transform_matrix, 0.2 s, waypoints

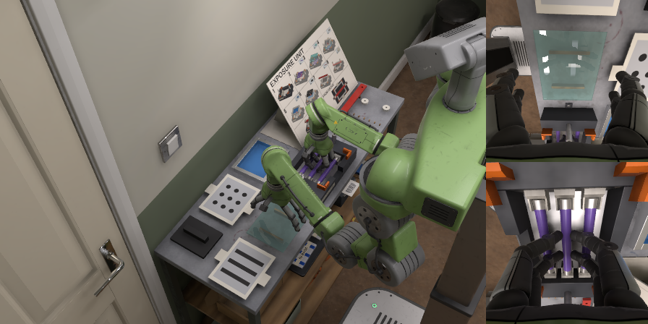R 456 -183 43, 0 0 -100, 100 0 0, 9, tips 19 -13 146, 18 12 147, -18 13 146, -18 -13 146. L 446 90 89, 0 0 -100, 100 0 0, 126, tips 18 82 142, 18 -81 143, -18 -81 143, -18 81 143. Base. Camera -134 942 1562, 41 -50 -76, -82 -56 -7
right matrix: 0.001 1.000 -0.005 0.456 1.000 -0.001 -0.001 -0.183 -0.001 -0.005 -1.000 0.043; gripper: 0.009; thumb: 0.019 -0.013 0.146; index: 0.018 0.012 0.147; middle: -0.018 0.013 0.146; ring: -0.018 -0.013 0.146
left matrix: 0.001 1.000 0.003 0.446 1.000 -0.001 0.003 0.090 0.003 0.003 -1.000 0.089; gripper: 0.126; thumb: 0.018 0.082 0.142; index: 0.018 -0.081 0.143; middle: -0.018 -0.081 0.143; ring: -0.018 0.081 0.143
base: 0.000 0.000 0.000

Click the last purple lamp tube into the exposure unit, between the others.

right matrix: 0.001 1.000 -0.003 0.456 1.000 -0.001 0.000 -0.183 0.000 -0.003 -1.000 0.038; gripper: 0.000; thumb: 0.019 -0.009 0.145; index: 0.018 0.004 0.144; middle: -0.018 0.006 0.144; ring: -0.018 -0.005 0.144
left matrix: 0.001 1.000 0.002 0.446 1.000 -0.001 0.003 0.090 0.003 0.002 -1.000 0.089; thumb: 0.018 0.081 0.143; ring: -0.018 0.080 0.143
